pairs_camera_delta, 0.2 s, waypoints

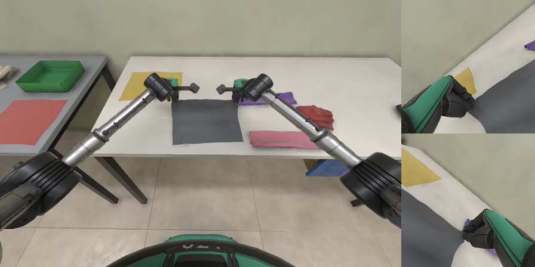R 147 -139 695, 0 43 90, -1 -90 43, 0, tips 17 47 124, 23 54 127, 6 47 126, -12 46 122, -28 49 109. L -106 -142 692, 0 43 90, 1 90 -43, 0, tips 15 -41 125, 22 -50 126, 5 -48 126, -12 -47 122, -27 -49 109. Base. Head 0 49. Camera 1359, 0 -61 -79

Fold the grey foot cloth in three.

R: position x=+0 y=+0 z=+9 rotation rx=-0.5 ry=+0.0 rz=+0.0 thumb thumb_x=+3 thumb_y=+36 thumb_z=-22 index index_x=-5 index_y=-28 index_z=-14 middle middle_x=-1 middle_y=-11 middle_z=-7 little little_x=+0 little_y=+0 little_z=+0 | L: position x=+0 y=+1 z=+9 rotation rx=-0.5 ry=+0.0 rz=+0.0 thumb thumb_x=+5 thumb_y=-39 thumb_z=-23 index index_x=-4 index_y=+24 index_z=-12 middle middle_x=-1 middle_y=+12 middle_z=-7 ring ring_x=+0 ring_y=-1 ring_z=+0
